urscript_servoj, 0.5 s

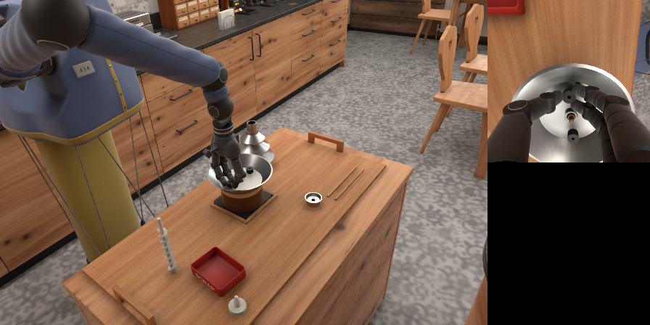R joints 112 16 -127 110 -55 10 17, 693 -20 136, 1 0 -100, -95 30 -1, 13, tips 0 -21 176, 15 15 178, -15 15 177. Torso joints 716. Base. Camera 1296 -820 863, -47 69 -55, 85 51 -8
servoj([1.9616, 0.2879, -2.2138, 1.9194, -0.9603, 0.1710, 0.3006])
rq_move(233)
set_thumb([0.000, -0.021, 0.176])
set_index([0.015, 0.015, 0.178])
set_middle([-0.015, 0.015, 0.177])
set_torso([0.716])
set_base([0.000, 0.000, 0.0000])

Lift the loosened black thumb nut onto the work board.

servoj([1.9927, 0.2689, -2.2526, 1.9238, -0.9183, 0.1892, -0.0601])
rq_move(255)
set_thumb([0.000, -0.013, 0.174])
set_index([0.015, 0.009, 0.176])
set_middle([-0.015, 0.010, 0.176])
set_torso([0.715])
set_base([0.000, 0.000, 0.0002])
